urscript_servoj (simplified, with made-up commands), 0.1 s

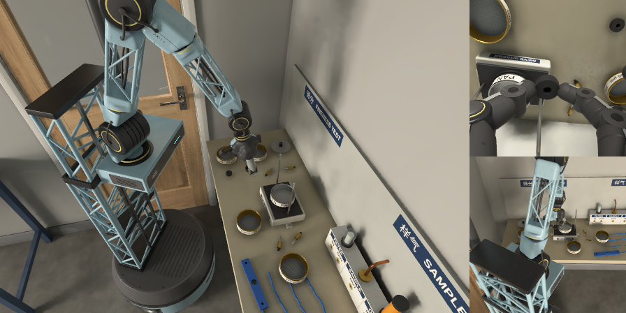R joints 14 17 29 138 -11 20 -101, 502 121 216, 12 11 -99, -57 82 2, 23, tips 0 -25 176, 30 95 176, 0 21 178, -30 96 176. Torso joints 568. Base. Camera 689 -664 1093, -21 67 -71, 96 28 -2
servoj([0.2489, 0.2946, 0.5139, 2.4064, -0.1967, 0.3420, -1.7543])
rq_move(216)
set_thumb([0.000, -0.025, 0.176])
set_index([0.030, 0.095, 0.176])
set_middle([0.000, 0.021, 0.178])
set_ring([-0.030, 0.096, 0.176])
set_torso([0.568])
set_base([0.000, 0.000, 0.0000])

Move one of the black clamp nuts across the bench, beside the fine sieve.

servoj([0.1341, 0.3666, 0.3909, 2.4776, -0.2973, 0.1962, -1.6603])
rq_move(241)
set_thumb([0.000, -0.017, 0.173])
set_middle([0.000, 0.009, 0.174])
set_ring([-0.030, 0.095, 0.176])
set_base([0.000, 0.000, 0.0001])
